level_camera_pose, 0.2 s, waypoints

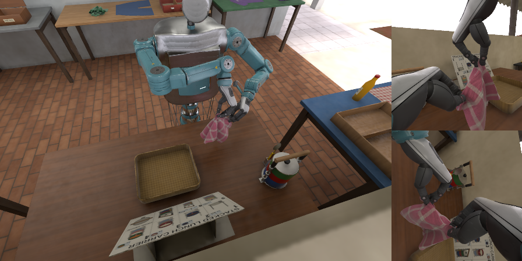R 124 604 573, -42 88 -22, 70 16 -70, 0, tips 16 34 124, 21 48 125, 3 46 124. L 190 679 608, -63 70 -33, -14 31 94, 0, tips 21 -41 122, 19 -53 126, 5 -40 122. Base. Camera 1664, 1 79 62, 100 -1 0
R531651393458588478570516430000t500500500i500500500m500500500 L548670402437570467486531594000t500500500i500500500m500500500 B500500500

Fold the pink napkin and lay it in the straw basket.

R531651393456587477570517430000t501526489i498483492m502493496 L547670402434567465485533593000t498482492i501519491m500502499
